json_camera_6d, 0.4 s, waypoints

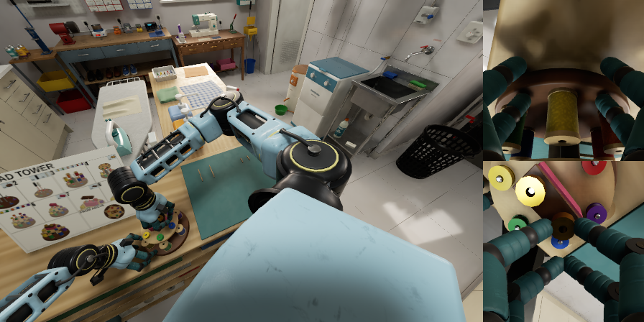R -265 196 549, 1 64 77, 27 -74 61, 14, tips 18 -15 130, 19 15 130, -19 6 128, -19 -6 128. L -353 323 586, 21 38 90, -81 -46 38, 60, tips 19 38 131, 19 -38 131, -19 -38 131, -19 38 131. Base. Head -60 50. Camera 684, 0 -64 -77
{"right": {"position": [-0.265, 0.196, 0.549], "rotation": [-0.964, -0.202, 0.175, 0.267, -0.744, 0.612], "gripper": 0.014, "thumb": [0.018, -0.015, 0.130], "index": [0.019, 0.015, 0.130], "middle": [-0.019, 0.006, 0.128], "ring": [-0.019, -0.006, 0.128]}, "left": {"position": [-0.353, 0.323, 0.586], "rotation": [-0.555, 0.806, -0.208, -0.806, -0.458, 0.375], "gripper": 0.060, "thumb": [0.019, 0.038, 0.131], "index": [0.019, -0.038, 0.131], "middle": [-0.019, -0.038, 0.131], "ring": [-0.019, 0.038, 0.131]}, "base": [0.000, 0.000, 0.000], "head": [-1.041, 0.881]}

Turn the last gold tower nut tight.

{"right": {"position": [-0.266, 0.188, 0.557], "rotation": [-0.949, 0.248, -0.195, -0.315, -0.733, 0.603], "gripper": 0.021, "thumb": [0.018, -0.018, 0.130], "index": [0.019, 0.018, 0.131], "middle": [-0.019, 0.009, 0.128], "ring": [-0.019, -0.009, 0.128]}, "left": {"position": [-0.353, 0.328, 0.590], "rotation": [-0.557, 0.801, -0.219, -0.806, -0.458, 0.375], "gripper": 0.060, "thumb": [0.019, 0.038, 0.131], "index": [0.019, -0.038, 0.131], "middle": [-0.019, -0.029, 0.131], "ring": [-0.019, 0.029, 0.131]}, "base": [0.000, 0.000, 0.000], "head": [-1.040, 0.881]}
